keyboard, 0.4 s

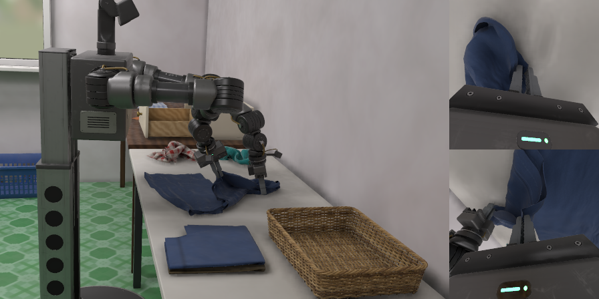R 13 562 1855, 37 87 34, -86 45 -22, 3. L 194 649 1945, 24 97 4, 0 4 -100, 9. Base. Camera 666, 1 24 97, 100 -6 0

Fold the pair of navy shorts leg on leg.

L> w1 x5
